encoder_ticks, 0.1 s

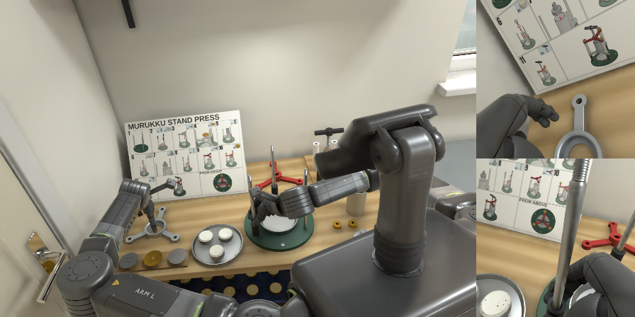R joints 82 18 -85 115 29 -89 124, 484 69 78, 19 48 -86, 94 -34 2, 12, tips 15 34 123, 23 59 125, 6 64 125, -10 43 56, -22 42 51. L joints 99 51 -99 74 72 -51 36, 661 360 57, 0 0 -100, -100 -8 0, 86, tips 15 4 125, 24 -97 126, 6 -98 126, -10 -40 66, -21 -39 59. Torso joints 199. Base. Camera -173 287 794, 78 -23 -58, -36 -93 -11
2981,2249,1082,3361,2379,1040,3458,12,15,34,123,23,59,125,6,64,125,-10,43,56,-22,42,51,3177,2629,920,2896,2867,1472,2463,86,15,4,125,24,-97,126,6,-98,126,-10,-40,66,-21,-39,59,199,0,0,2048

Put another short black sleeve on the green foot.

2978,2249,1080,3360,2375,1043,3459,0,16,50,118,23,53,123,6,52,121,-10,44,55,-21,42,51,3176,2628,920,2894,2867,1472,2462,86,15,3,125,24,-96,125,6,-98,126,-10,-40,66,-21,-39,59,199,0,0,2048
